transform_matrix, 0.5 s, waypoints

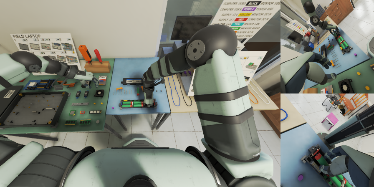R 415 -59 42, 33 1 -94, -94 -3 -33, 14, tips 12 27 104, 20 54 105, 5 53 105, -8 35 47. L 447 277 165, 0 -1 -100, -34 94 -1, 22, tips 13 -22 104, 20 -57 105, 5 -57 105, -8 -34 55. Base. Head 0 58. Camera 123 3 607, 53 0 -85, 0 -100 0
right matrix: 0.031 -0.943 0.331 0.415 -1.000 -0.028 0.012 -0.059 -0.002 -0.332 -0.943 0.042; gripper: 0.014; thumb: 0.012 0.027 0.104; index: 0.020 0.054 0.105; middle: 0.005 0.053 0.105; ring: -0.008 0.035 0.047
left matrix: -0.939 -0.344 -0.003 0.447 -0.344 0.939 -0.007 0.277 0.005 -0.005 -1.000 0.165; gripper: 0.022; thumb: 0.013 -0.022 0.104; index: 0.020 -0.057 0.105; middle: 0.005 -0.057 0.105; ring: -0.008 -0.034 0.055
base: 0.000 0.000 0.000
head: -0.001 1.014

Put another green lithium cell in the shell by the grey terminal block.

right matrix: 0.057 -0.940 0.338 0.417 -0.997 -0.039 0.061 -0.061 -0.044 -0.340 -0.939 0.030; gripper: 0.000; thumb: 0.014 0.037 0.101; index: 0.019 0.049 0.104; middle: 0.004 0.047 0.102
left matrix: -0.937 -0.350 -0.003 0.446 -0.350 0.937 -0.006 0.277 0.005 -0.004 -1.000 0.166; thumb: 0.012 -0.022 0.104; index: 0.020 -0.057 0.106; middle: 0.005 -0.058 0.105; ring: -0.008 -0.034 0.056
base: 0.000 0.000 -0.001
